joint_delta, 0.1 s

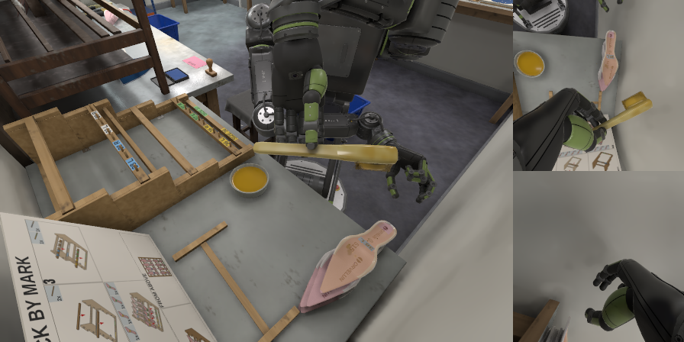R joints 54 -13 -92 89 -22 -62 4, 426 282 869, 96 6 -28, -3 99 10, 40, tips 15 19 124, 23 74 125, 6 75 125, -10 40 66, -21 39 60. L joints 116 -6 -88 43 -105 100 53, 640 32 1161, 90 25 -36, 39 -9 92, 4, tips 14 -38 123, 21 -56 127, 4 -59 126, -13 -58 121, -28 -65 110. Torso joints 335. Base. Camera 901 40 1387, -63 -21 -75, -31 95 -1

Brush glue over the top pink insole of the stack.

R500500500500500500500501t501500500i500500500m500500500r500500500l500500500 L500500500500500500500496t501489497i499509497m500500500r500501500l500500500 B500500500
